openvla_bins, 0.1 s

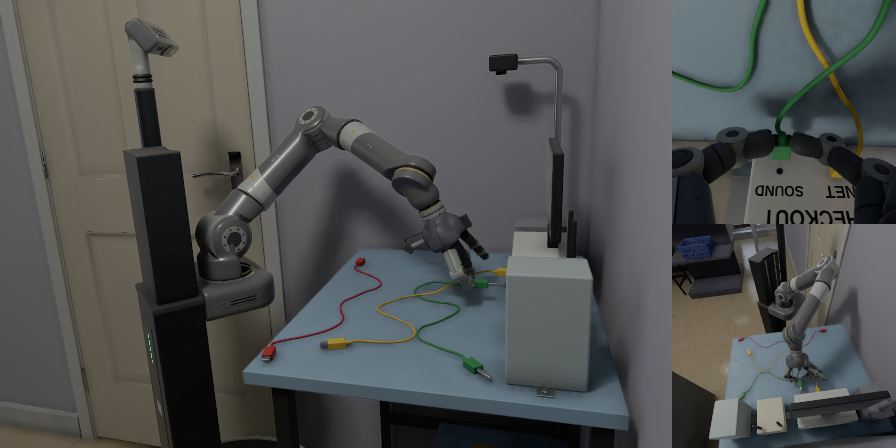R 312 135 1296, 49 87 9, 30 -27 92, 13, tips 0 -21 158, 30 119 162, 0 16 160, -30 126 155. Camera 505, -6 -97 -24

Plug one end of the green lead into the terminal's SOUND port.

130 128 127 130 127 128 0 128 128 128 128 128 128 128 128 128 128 128 128
